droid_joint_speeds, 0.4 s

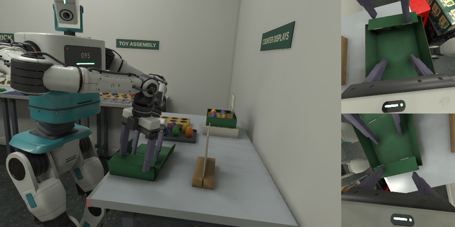R joints 85 29 -93 88 94 -88 -16, 457 -124 851, -16 2 -99, 95 -26 -16, 105. L joints 60 38 -81 108 71 -57 -13, 423 11 798, 9 -51 -86, -98 -18 0, 85. Torso joints 341. Base. Camera 847 -767 1200, -37 90 -24, 92 39 5

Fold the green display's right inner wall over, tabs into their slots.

[0.07, 0.01, -0.22, 0.56, -0.60, 0.17, 0.66, 0.18, -0.01, 0.02, 0.00, 0.00, 0.01, 0.01, -0.02, 0.33, -0.001, 0.000, 0.000, 0.000]
